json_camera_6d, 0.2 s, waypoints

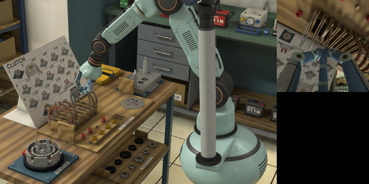R -233 -10 1967, -36 73 58, -48 39 -79, 0, tips 0 -9 146, 6 4 146, -6 5 146. Base. Camera 1049, 3 -89 -46
{"arm": {"position": [-0.233, -0.010, 1.967], "rotation": [0.800, 0.563, -0.207, -0.477, 0.387, -0.789], "gripper": 0.000, "thumb": [0.000, -0.009, 0.146], "index": [0.006, 0.004, 0.146], "middle": [-0.006, 0.005, 0.146]}, "base": [0.000, 0.000, 0.000]}

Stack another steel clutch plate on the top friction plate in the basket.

{"arm": {"position": [-0.229, -0.035, 1.944], "rotation": [0.809, 0.562, -0.174, -0.461, 0.421, -0.781], "gripper": 0.000, "thumb": [0.000, 0.000, 0.142], "index": [-0.002, -0.003, 0.141], "middle": [0.003, -0.002, 0.140]}, "base": [0.000, 0.000, -0.001]}
